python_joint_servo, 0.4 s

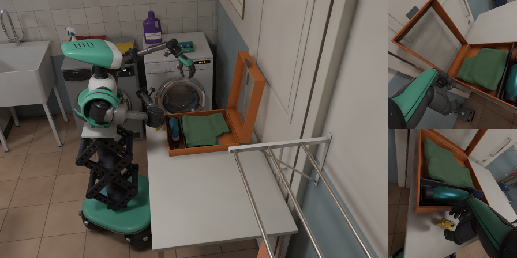R joints 74 -5 -100 100 46 -113 139, 311 113 62, -4 3 -100, 83 -56 -5, 38, tips 15 20 124, 21 73 125, 4 73 126, -13 74 122, -28 76 109. L joints 68 65 -43 105 84 -78 2, 515 261 303, 0 -1 -100, -84 54 -1, 31, tips 15 -24 124, 21 -70 125, 4 -70 125, -12 -70 121, -28 -72 109. Torso joints 285. Base. Camera 370 -1726 1418, 7 78 -62, 99 -10 -1
right.servo_j([1.284, -0.095, -1.751, 1.745, 0.805, -1.968, 2.419])
right.gripper.move(0.038)
right.move_thumb(0.015, 0.020, 0.124)
right.move_index(0.021, 0.073, 0.125)
right.move_middle(0.004, 0.073, 0.126)
right.move_ring(-0.013, 0.074, 0.122)
right.move_little(-0.028, 0.076, 0.109)
left.servo_j([1.194, 1.127, -0.745, 1.831, 1.461, -1.355, 0.027])
left.gripper.move(0.031)
left.move_thumb(0.015, -0.024, 0.124)
left.move_index(0.021, -0.070, 0.125)
left.move_middle(0.004, -0.070, 0.125)
left.move_ring(-0.012, -0.070, 0.121)
left.move_little(-0.028, -0.072, 0.109)
torso.move(0.285)
base.move(0.000, 0.000, 0.000)

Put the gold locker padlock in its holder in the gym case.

right.servo_j([1.169, -0.083, -1.737, 1.708, 0.673, -1.974, 2.365])
right.gripper.move(0.037)
right.move_thumb(0.015, 0.021, 0.124)
left.servo_j([1.191, 1.127, -0.746, 1.831, 1.460, -1.352, 0.027])
torso.move(0.286)
